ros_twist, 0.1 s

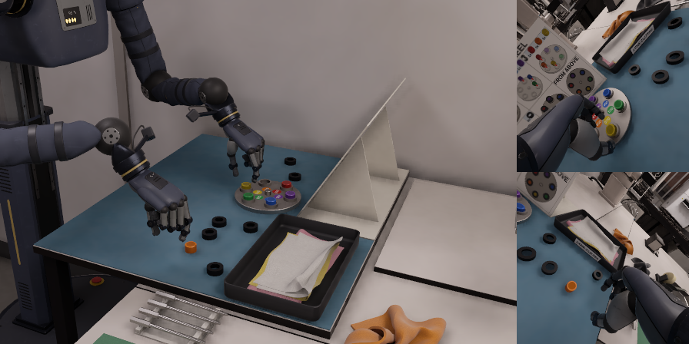R 503 -251 74, 0 0 -100, 100 5 0, 27, tips 15 18 124, 15 76 126, 6 44 74, -10 41 66, -22 39 60. L 508 106 55, 1 5 -100, -97 22 0, 27, tips 15 -18 124, 15 -76 126, 6 -43 74, -10 -40 66, -22 -39 59. Base. Camera 1059 -1116 670, -35 84 -41, 92 40 2

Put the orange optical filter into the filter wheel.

right_twist: {linear: {x: 0.000, y: 0.000, z: 0.000}, angular: {x: 0.00, y: 0.00, z: 0.00}}
right_gripper: {position: 0.026}
right_thumb: {thumb_x: 0.000, thumb_y: 0.000, thumb_z: 0.000}
right_index: {index_x: 0.000, index_y: 0.000, index_z: 0.000}
right_middle: {middle_x: 0.000, middle_y: 0.000, middle_z: 0.000}
right_ring: {ring_x: 0.000, ring_y: 0.000, ring_z: 0.000}
right_little: {little_x: 0.000, little_y: 0.000, little_z: 0.000}
left_twist: {linear: {x: 0.008, y: 0.031, z: 0.031}, angular: {x: 0.00, y: 0.00, z: 0.00}}
left_gripper: {position: 0.027}
left_thumb: {thumb_x: 0.000, thumb_y: 0.000, thumb_z: 0.000}
left_index: {index_x: 0.000, index_y: 0.000, index_z: 0.000}
left_middle: {middle_x: 0.000, middle_y: 0.000, middle_z: 0.000}
left_ring: {ring_x: 0.000, ring_y: 0.000, ring_z: 0.000}
left_little: {little_x: 0.000, little_y: 0.000, little_z: 0.000}
cmd_vel: {linear: {x: 0.000, y: 0.000}, angular: {z: 0.00}}
